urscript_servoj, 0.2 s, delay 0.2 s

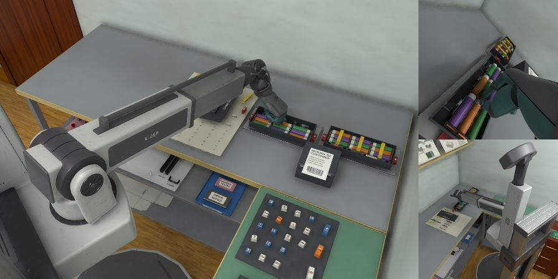R joints -11 79 216 -31 -73 77, 767 54 42, -10 7 -99, 50 -86 -12, 0, tips 20 40 122, 22 56 121, 6 36 87, -9 31 79, -18 32 70. Torso joints 692. Base. Camera -8 -618 1030, 40 55 -73, 80 -60 -2
servoj([-0.1867, 1.3719, 0.216, -0.5385, -1.2731, 1.3497])
rq_move(255)
set_thumb([0.020, 0.040, 0.122])
set_index([0.022, 0.056, 0.121])
set_middle([0.006, 0.036, 0.087])
set_ring([-0.009, 0.031, 0.079])
set_little([-0.018, 0.032, 0.070])
set_torso([0.692])
set_base([0.000, 0.000, 0.0000])

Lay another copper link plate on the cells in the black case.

rq_move(237)
set_thumb([0.022, 0.027, 0.124])
set_index([0.022, 0.061, 0.122])
set_middle([0.006, 0.037, 0.086])
set_ring([-0.009, 0.032, 0.078])
set_little([-0.017, 0.032, 0.070])
